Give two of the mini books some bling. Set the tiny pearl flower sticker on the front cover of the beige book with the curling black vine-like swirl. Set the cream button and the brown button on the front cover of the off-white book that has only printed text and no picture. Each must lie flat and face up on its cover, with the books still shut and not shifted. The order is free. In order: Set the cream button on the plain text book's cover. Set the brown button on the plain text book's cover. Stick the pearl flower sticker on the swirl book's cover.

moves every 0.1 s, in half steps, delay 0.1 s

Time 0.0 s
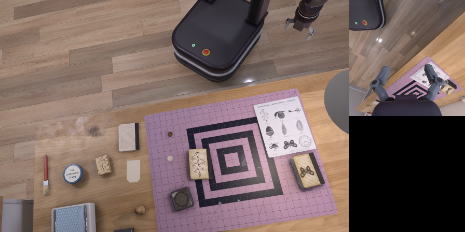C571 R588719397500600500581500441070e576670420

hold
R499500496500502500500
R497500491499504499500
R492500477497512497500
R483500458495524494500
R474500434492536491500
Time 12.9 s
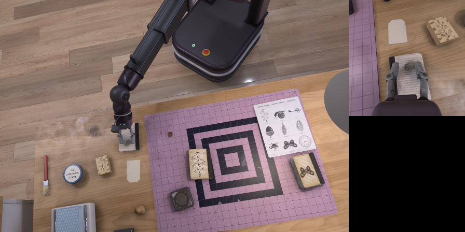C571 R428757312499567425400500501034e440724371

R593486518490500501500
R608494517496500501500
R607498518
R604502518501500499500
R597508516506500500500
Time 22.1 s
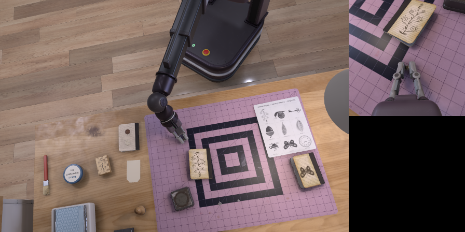C571 R483761313541575448422500437010e470724363

hold
R500498500499500499500
R500492500496500496500
R499480499488500490500
R503468492481500485500
R520466468479500484500
R535470443482500487500
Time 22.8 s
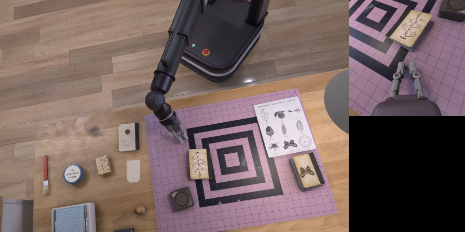C571 R484756312547565441422500437010e468724364

R542484428490500493500
R544496424
R541506429504500504500
R535516440510500507500
R523518460511500509500
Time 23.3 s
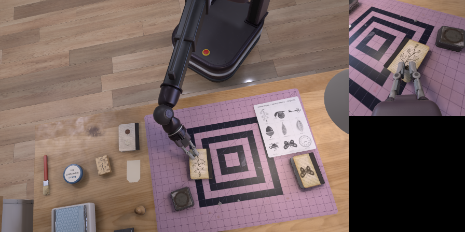C571 R495755293549562439422500437010e478724346

R511518482512500510500
R503514494510500507500
R503510497507500505500
R501508499
R500504500501500501500
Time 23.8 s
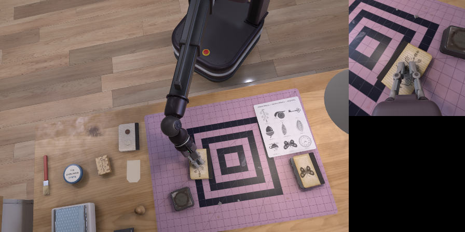C571 R498759289545570445422500437010e481724341

hold
hold
hold
R500498500501500501510
hold
R500500500500500500500
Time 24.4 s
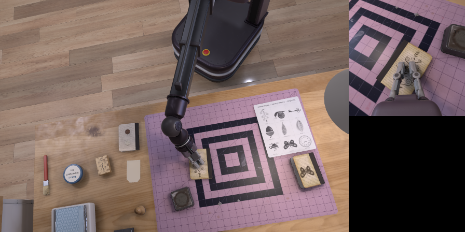C571 R498759289544571445422500437013e481724340

hold
R500498500499500499500
R500492500496500496500
R500484506490500493500
R499470517481500485500
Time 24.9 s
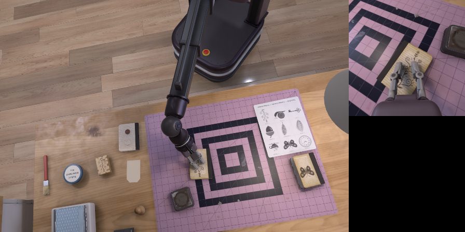C571 R498758289546569443422500437020e480724342

R503464541479500484540
R507472575483500488540
R510482597490500493540
R512492604496500496540
R511498591500500500533
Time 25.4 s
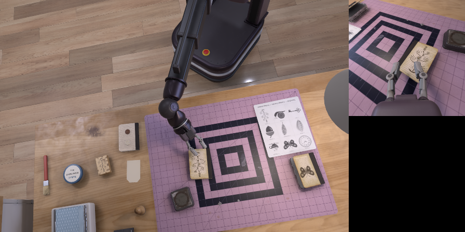C571 R499751307552555435422500437043e480724366

R509500571
R505500550
R503500527
R502500511
R500500503
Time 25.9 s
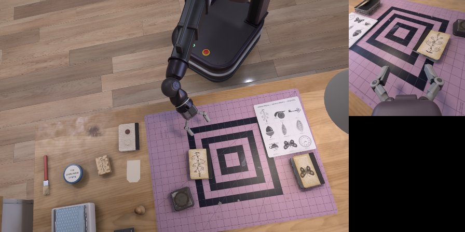C571 R501751322552555435422500437070e481724378

hold
hold
hold
hold
hold
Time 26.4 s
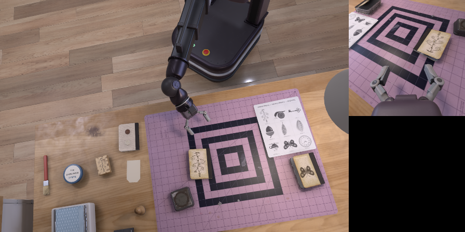C571 R501751322552555435422500437070e481724378

hold
hold
hold
hold
hold
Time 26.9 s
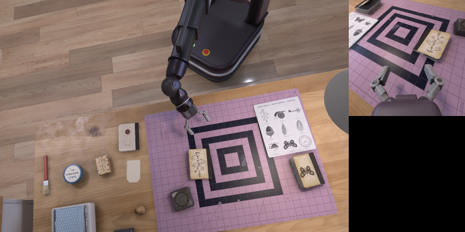C571 R501751322552555435422500437070e481724378

done
